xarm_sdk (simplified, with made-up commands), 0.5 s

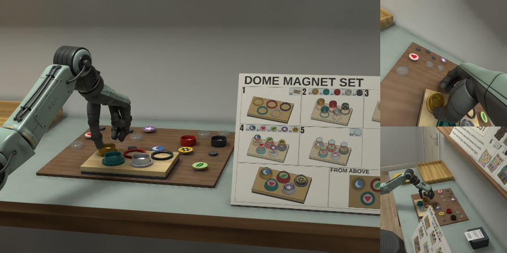R 535 -116 71, 0 0 -100, 95 -30 0, 51, tips 19 20 149, 31 90 150, 8 91 150, -13 49 74. Base. Camera -882 -771 622, 90 28 -32, 28 -96 -3
arm.set_servo_cartesian([535.3, -116.2, 70.6, -179.9, 0.2, 72.4])
arm.set_gripper_position(380)
arm.move_thumb(19.2, 20.0, 148.8)
arm.move_index(30.8, 89.9, 149.9)
arm.move_middle(8.2, 91.2, 149.7)
arm.move_ring(-13.5, 48.9, 73.6)
base.move(0.0, 0.0, 0.0)

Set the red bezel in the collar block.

arm.set_servo_cartesian([606.0, -191.4, 82.0, -179.8, 0.1, 72.8])
arm.set_gripper_position(379)
arm.move_thumb(19.1, 21.0, 148.8)
arm.move_index(30.8, 90.6, 149.9)
arm.move_middle(8.2, 90.9, 149.8)
arm.move_ring(-13.5, 48.3, 79.4)
